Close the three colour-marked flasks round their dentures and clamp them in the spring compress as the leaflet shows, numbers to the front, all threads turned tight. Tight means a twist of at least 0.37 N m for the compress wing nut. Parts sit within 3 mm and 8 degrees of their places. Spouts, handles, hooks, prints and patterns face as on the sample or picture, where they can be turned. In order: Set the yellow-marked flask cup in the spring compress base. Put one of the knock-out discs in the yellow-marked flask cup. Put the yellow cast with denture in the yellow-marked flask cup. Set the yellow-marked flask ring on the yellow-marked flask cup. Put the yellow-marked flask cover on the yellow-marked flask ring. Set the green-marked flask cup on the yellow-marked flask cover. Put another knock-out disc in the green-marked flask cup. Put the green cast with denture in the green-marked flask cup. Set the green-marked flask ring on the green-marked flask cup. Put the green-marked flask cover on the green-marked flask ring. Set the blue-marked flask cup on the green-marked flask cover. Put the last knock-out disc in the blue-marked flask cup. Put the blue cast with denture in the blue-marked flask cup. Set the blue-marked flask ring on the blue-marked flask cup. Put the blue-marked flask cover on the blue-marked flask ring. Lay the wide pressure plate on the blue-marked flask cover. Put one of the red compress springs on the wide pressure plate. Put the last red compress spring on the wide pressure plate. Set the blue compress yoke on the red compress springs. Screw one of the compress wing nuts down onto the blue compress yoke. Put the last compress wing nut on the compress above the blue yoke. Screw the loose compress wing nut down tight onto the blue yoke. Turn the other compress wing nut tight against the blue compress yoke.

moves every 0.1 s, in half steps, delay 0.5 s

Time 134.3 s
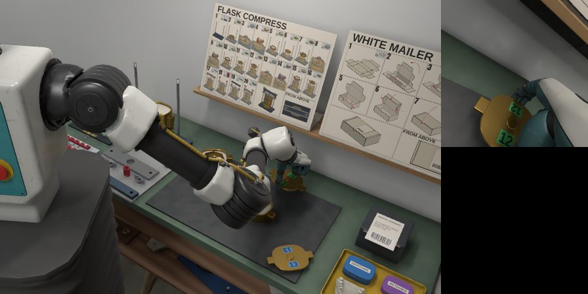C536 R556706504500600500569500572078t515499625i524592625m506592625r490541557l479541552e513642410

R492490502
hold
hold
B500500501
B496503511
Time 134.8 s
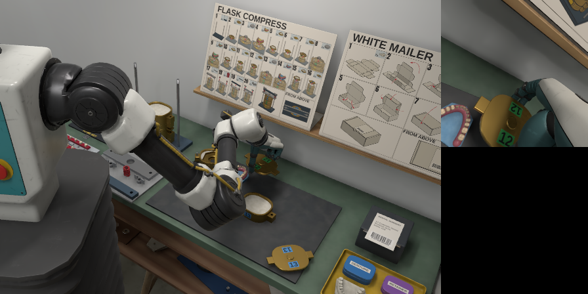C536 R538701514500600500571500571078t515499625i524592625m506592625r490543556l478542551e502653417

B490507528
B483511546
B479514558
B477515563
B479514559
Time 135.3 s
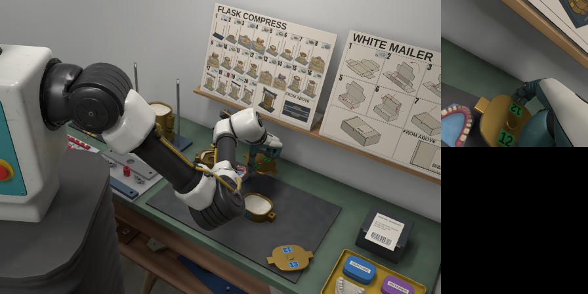C536 R538701515500600500570500571078t515499625i524592625m506592625r490543556l478542551e501653418

B483511547
B490507529
hold
R502496504
hold
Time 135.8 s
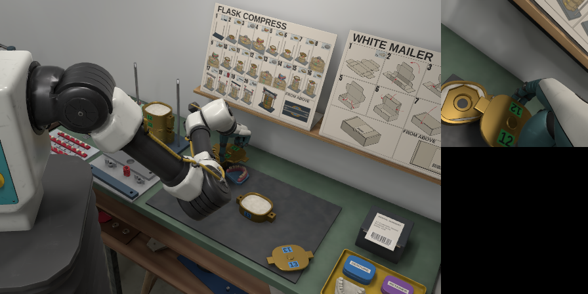C536 R511700528500600500557500583078t515499625i524592625m506592625r490543556l478542551e494653425

hold
hold
hold
hold
hold
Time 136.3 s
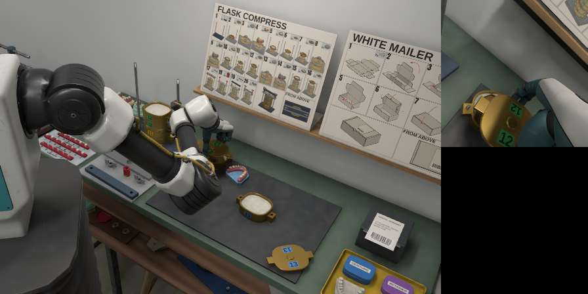C536 R501701532500600500551500586078t515499625i524592625m506592625r490543556l478542551e489653429

hold
hold
hold
R474482501
R448472504500502500500
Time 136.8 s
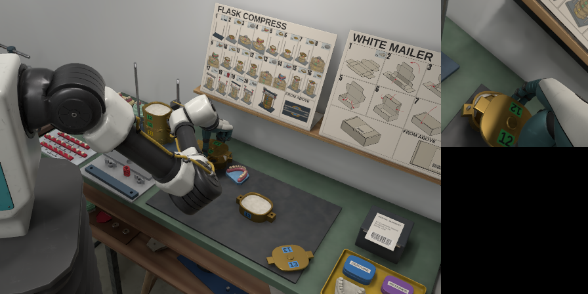C536 R501701532500600500551500586078t515499625i524592625m506592625r490543556l478542551e489654429

R412460509
R390452511500504500500
R376446514
R372444516500504500500
R377442522
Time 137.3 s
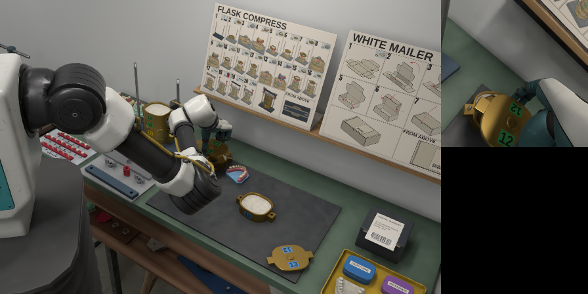C536 R499700532500600500551500586078t515499625i524592625m506592625r490543556l478542551e489654429

R381444532500504500500
R390446551
R400456569500504500500
R423470592500504500500
R447486610500504500500
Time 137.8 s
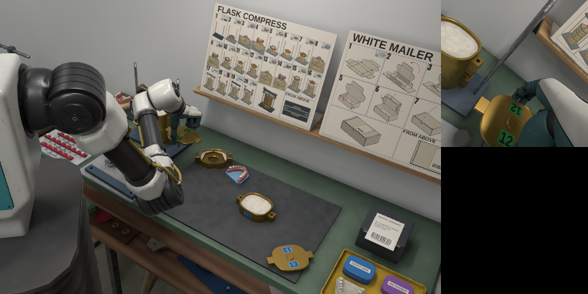C536 R473690535500600500553500585078t515499625i524592625m506592625r490543556l478542551e469664436

R478498617500504500500
R499506608
R514510580
R520510549
R515504522
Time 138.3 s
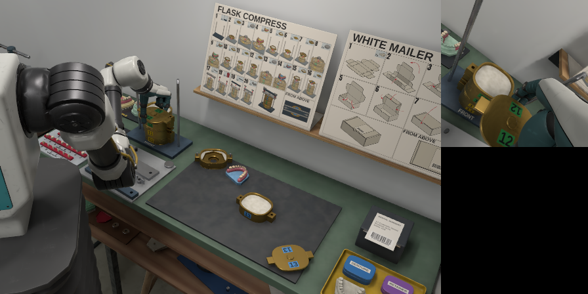C536 R451682551500600500556500583078t515499625i524592625m506592625r490543556l478542551e439663453

hold
hold
R500492496502500500500
hold
hold
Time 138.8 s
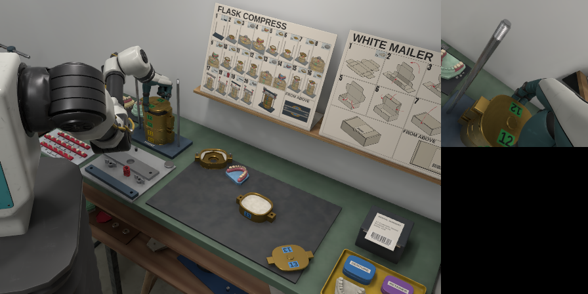C536 R451685571500600499557501582078t515499625i524592625m506592625r490543556l478542551e435649471

R498496498
R498500498
R498504498
R498504498
R498504498
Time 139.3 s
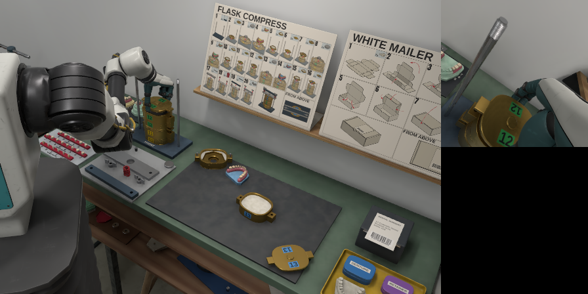C536 R452686572500600500557500582078t515499625i524592625m506592625r490543556l478542551e436649471

R498504496
R500504496
R500502496
hold
R498498498
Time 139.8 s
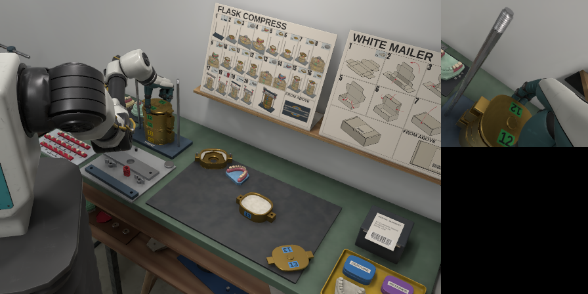C536 R452688572500600500557500582078t515499625i524592625m506592625r490543556l478542551e436649471

hold
hold
Rt501522500i499489500m501489499
R500496498t500507501i500496501m500496500
Rt500499500i500501500m500501500
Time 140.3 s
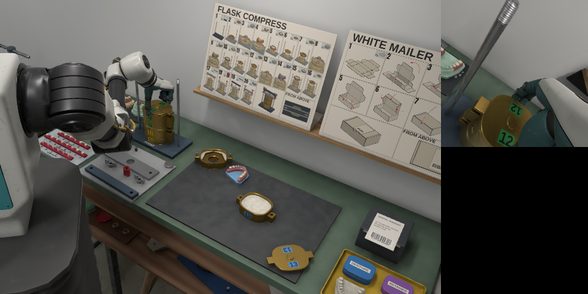C536 R452689572500600500557500582078t515499625i524592625m506592625r490543556l478542551e436649471

Rt500497500i500503500m499503500
Rt500497500i500504500m500504500
hold
Rm500502500
Rt500501500i500503500m500503500r500498504l500498504
Rt500501500r500499503l500499503
Rr500498507l501498506
Rt500499500
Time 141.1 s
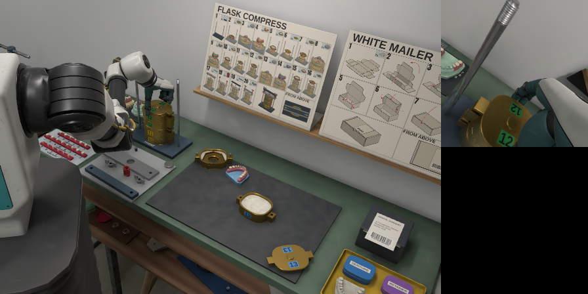C536 R452689572500600500557500582085t515495624i524595625m506595625r490543556l478542551e436649471

Rr500499505l500499504
Rl500500502
Rr500500502
Rl500500501
hold
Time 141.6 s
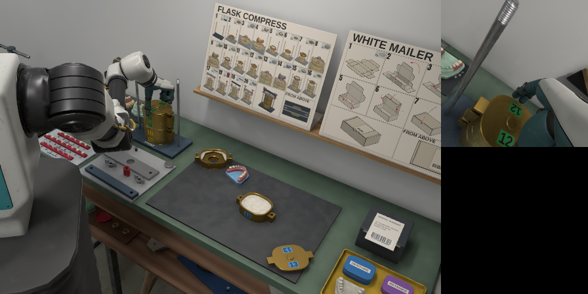C536 R452689572500600500557500582089t515495624i524600626m506599626r490541562l479540556e436649471

hold
R498474496
R496456490
R487450470500496500500
R478464443500492500500t500498500i500502500m500503500
R481474411500486500500
R496480386500482500500
R522490377500480500500
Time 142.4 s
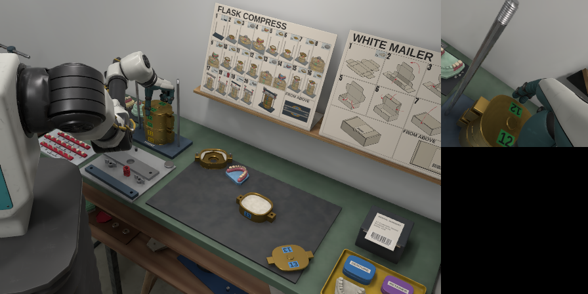C536 R452689572500600500557500582090t515494624i524600626m506599626r490540566l478539559e436649471

R546504383500478500500
R569524404498478500500
R588540425498478500500
R599550455498480500500
R607554477500480500500
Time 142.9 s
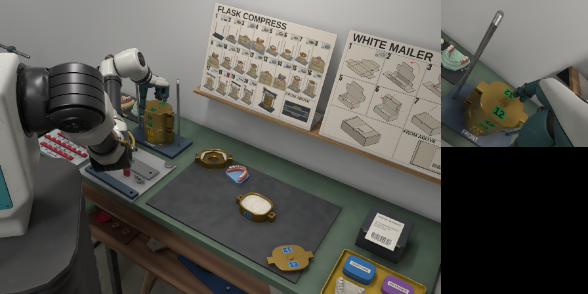C536 R449681558500600501551499586095t514492624i524602625m506602626r490540566l478539559e437658460

R610554501500482500500
R612554513500482500500
R613552521500484500500
R611550521500484500500
R595542519502486500500
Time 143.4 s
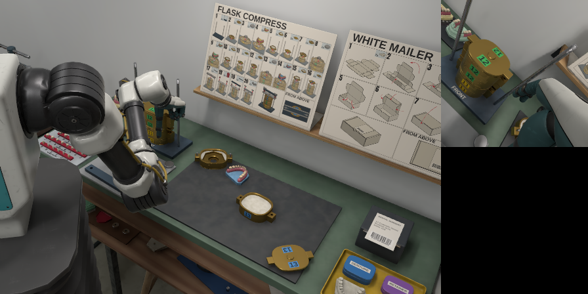C536 R466687537500600500535500594095t515492624i524602626m506602626r490540566l478539559e463665438

R572530514502490500500
R540516507
R514504502
hold
hold
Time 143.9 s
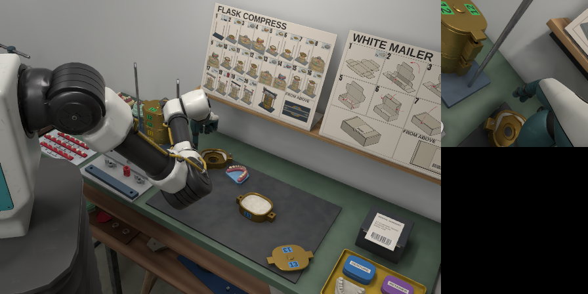C536 R492700540500600500521500598095t515492624i524602626m506602626r490540566l478539559e485655435

hold
hold
hold
R498498500
hold
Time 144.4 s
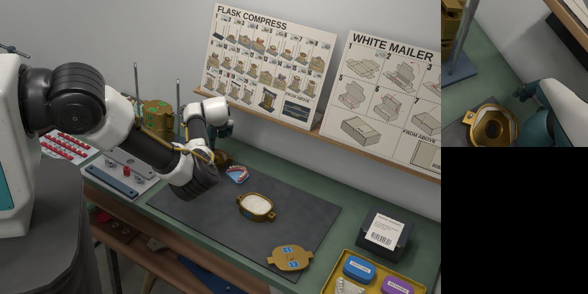C536 R502705542500600500517500599095t515492624i524602626m506602626r490540566l478539559e488652438

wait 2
R498514498
R498530498
R496548498
R496550500
R498546498
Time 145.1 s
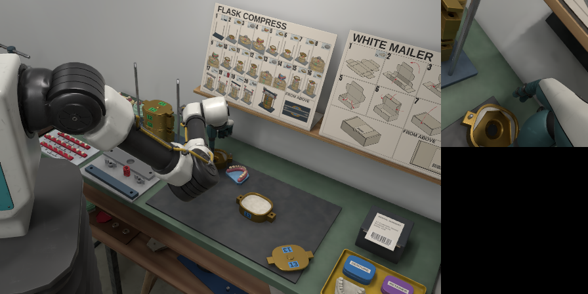C536 R502705542500600500517500599095t515492624i524602626m506602626r490540566l478539559e487652438

R498532498t500504500i500495500m500496500
R498516498
R498506498t500504500m500496500
Rt500504500i500497500m500496500
Rt500505500i500496500m500496500
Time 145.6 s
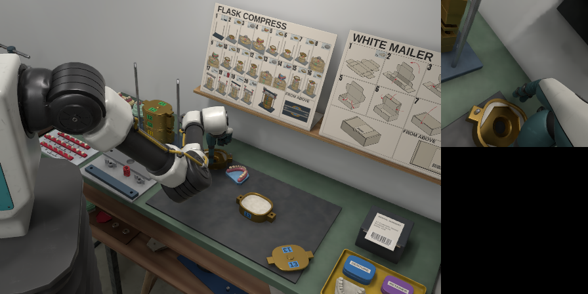C536 R502714542500600500517500599095t515492624i524602626m506602626r490540566l478539559e483654439

Rt500499500i500496500m500495500
Rt500501500i500501500m500500499
Rt501519501i499494501m500493500r500500499l501500499
Rt502539498i499484501m500485499r500500497l501500497
Rt503550493i499476500m500476498
Rm500476497r500500497l501500497
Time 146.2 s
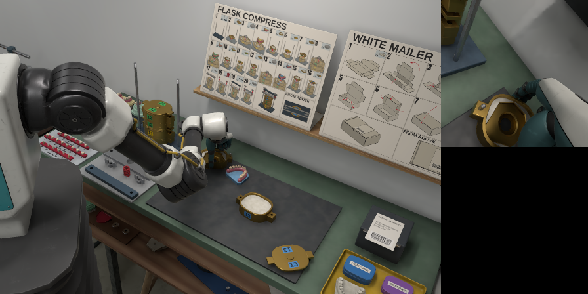C536 R502718542500600500517500599083t515496624i524594626m506595625r490540566l478539559e481656440

Rt503547492i498474499m500474497r500500497l501500498
R498494500l500500498
Rr500500497l500500498
hold
Ri498475499r500501497l500501498
hold
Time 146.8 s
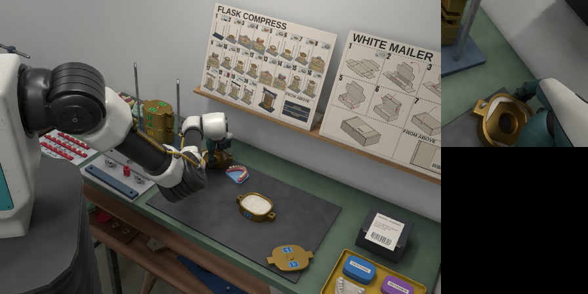C536 R502718542500600500517500599078t515501625i524594626m506596625r490540562l479539556e481656440

hold
R498486496500494500500r499501499l500501499
R496480490500486500500
R489474478500468500500
R481480465500450500500t502547492r500501499l500501499
R477480457500436500500
R472486451500428500500
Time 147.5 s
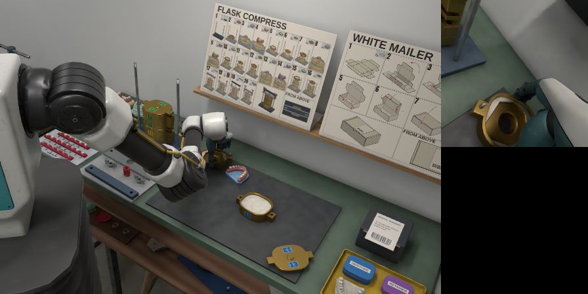C536 R502718542500600500517500599078t515501625i524593626m506595625r491541557l479540552e481656440

R472490451500426500500
R472494451500426500500
R473494453500426502500
R472494451500424502500
R472496451500424502500
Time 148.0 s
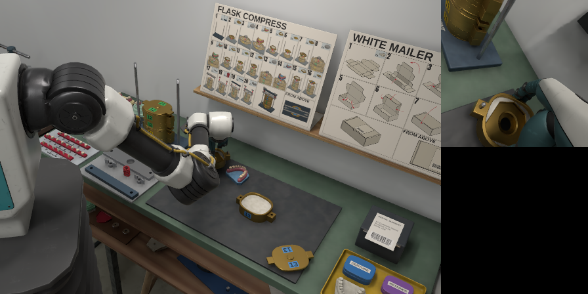C536 R499715537500600500488500599078t515501625i524593626m506595625r490542556l478542551e489652435

R472500451500426500500
R475504457500434500500
R479510463500446500500
R485510476498464502500
R490510486498480500500
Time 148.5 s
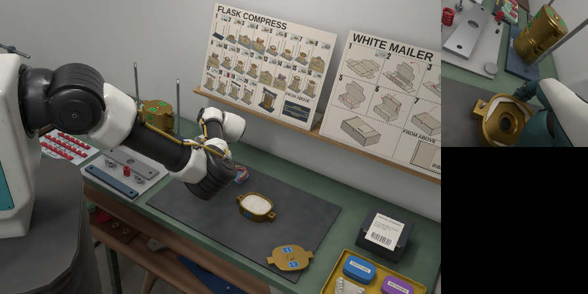C536 R493714526500600500435500576078t515501625i524593626m506595625r490542556l478542551e497645433

hold
hold
R498496498
hold
hold
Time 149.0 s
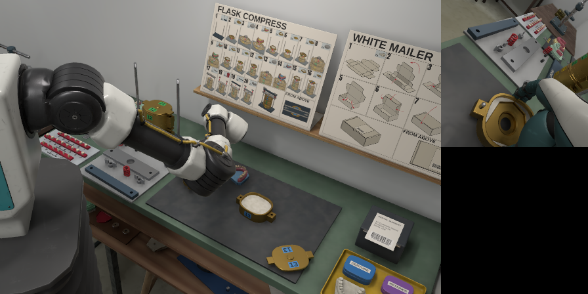C536 R488717517500600501407500536078t515501625i524593626m506595625r490542556l478542551e496645436

hold
Rt500536496i499481500m499481498
Rt500512501i500494501m500493500
Rt500499500i500501500m500501500
Rt501497500i500503500m500503500
Rt500496500i500505500m500505500
Rt500494500i500507500m500506500r500500503l500498504
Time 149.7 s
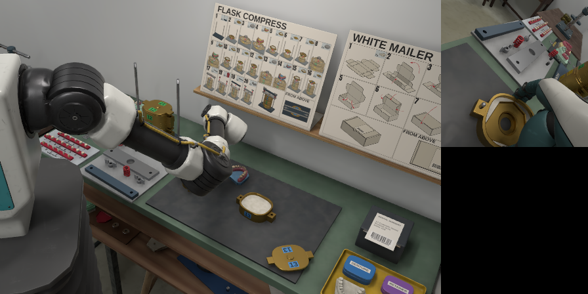C536 R488718516500600500406500533078t515501625i524593626m506595625r490542556l478542551e494646437

Ri500504500m500503500r500499504l500499503
Rt500498500r500500505l501498506
Rr500499505l500500503
R500486498r500500503l500500503
R498468498500502500500r500500502l500500502
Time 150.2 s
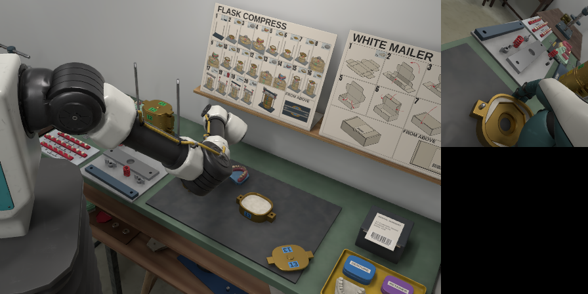C536 R488718516500600500406500533086t515497624i524597626m506598625r490542556l478542551e494646437

R498458496500516500500r500500502
R494462490500536498500
R489474482500556500500i500501500l501500501
R485484478500568500500r500499501
R485490476500572500500
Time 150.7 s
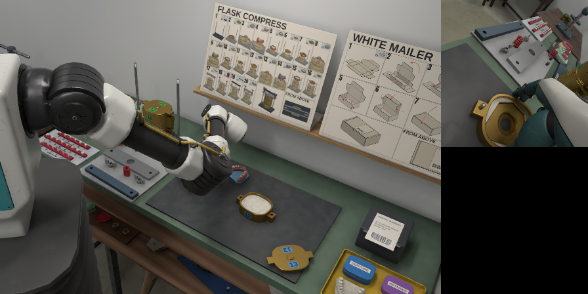C536 R488717516500600500406500533094t515492624i524601626m506602625r490541563l478540557e495646437

R483494481500570500500r500499501l500499501
R483496483502566500500
R486496484502566502500
R486496484500568502500
R488496486500570500500
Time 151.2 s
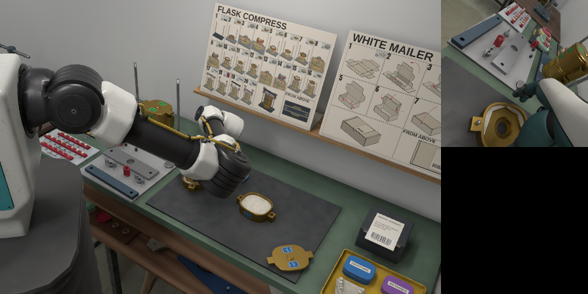C536 R487711514501600499420501561094t515492624i524602626m506602625r490541565l479540559e505637425

R490496490500576498500
R494494494502582498500
R496492500502586500500
R500492504500586500500
R502490510500586500500
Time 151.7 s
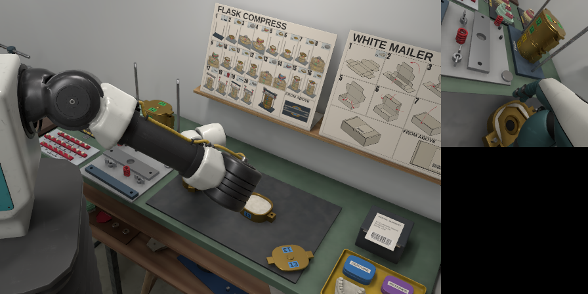C536 R484710509500600500463500593094t515492624i524602626m506601625r490540566l478539560e507635413

R506490514500586498500
R509488518500584498500
R511488520498584498500
R511488522498584500500
R511488522498584500500
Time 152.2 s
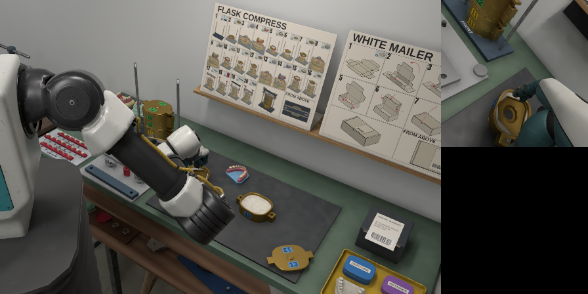C536 R483709508499600500527500596094t515492624i524602626m506601625r490540566l478539560e493652405

R511488524498584498500
R511488522498580498500
R509490518498566498500
R506490512500548500500
R502494506500528500500
